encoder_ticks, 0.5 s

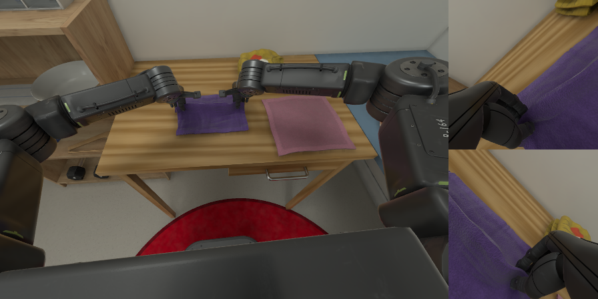R joints 89 34 -102 97 50 -62 74, 599 -101 819, 2 0 -100, 100 4 2, 0, tips 12 29 105, 18 41 105, 2 41 105, -11 38 103, -24 40 92. L joints 79 33 -89 96 44 -72 73, 599 96 817, 2 0 -100, -100 -3 -2, 2, tips 15 -36 102, 18 -50 106, 4 -50 106, -10 -43 102, -23 -44 92. Torso joints 604. Base. Head -6 57. Camera 124 -7 1264, 54 -5 -84, -10 -100 0
3064,2433,885,3147,2619,1340,2894,0,12,29,105,18,41,105,2,41,105,-11,38,103,-24,40,92,2947,2421,1039,3140,2546,1230,2874,2,15,-36,102,18,-50,106,4,-50,106,-10,-43,102,-23,-44,92,604,0,0,2048,1983,2700

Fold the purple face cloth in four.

3097,2435,902,3151,2642,1314,2885,0,16,55,94,16,27,98,4,34,102,-11,39,102,-23,40,92,3016,2421,1009,3140,2595,1237,2864,0,16,-51,95,17,-37,100,4,-42,102,-10,-43,102,-23,-44,92,603,0,0,2048,1983,2698
